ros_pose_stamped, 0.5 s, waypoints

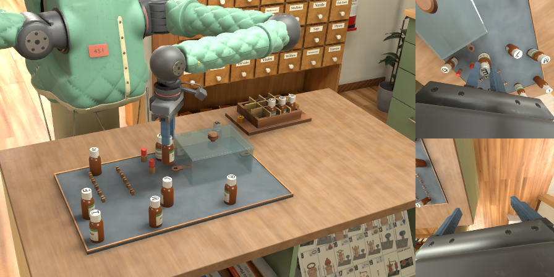R 598 -620 284, 0 0 -100, 0 -100 0, 110. L 729 -108 155, 1 0 -100, 63 -78 1, 23. Base. Camera 1794 -728 861, -71 50 -50, 56 83 4
right_pose: {position: {x: 0.5979, y: -0.6196, z: 0.2837}, orientation: {x: -1.000, y: 0.000, z: 0.001, w: 0.001}}
right_gripper: {position: 0.1100}
left_pose: {position: {x: 0.7286, y: -0.1080, z: 0.1546}, orientation: {x: 0.943, y: 0.331, z: 0.003, w: 0.002}}
left_gripper: {position: 0.0227}
base: {forward: 0.0000, left: 0.0000, turn_left: 0.000}

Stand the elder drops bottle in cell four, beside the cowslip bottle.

right_pose: {position: {x: 0.5978, y: -0.6194, z: 0.2837}, orientation: {x: -1.000, y: 0.000, z: 0.002, w: 0.000}}
left_pose: {position: {x: 0.7011, y: -0.0226, z: 0.2114}, orientation: {x: 0.944, y: 0.331, z: 0.003, w: 0.001}}
left_gripper: {position: 0.0000}
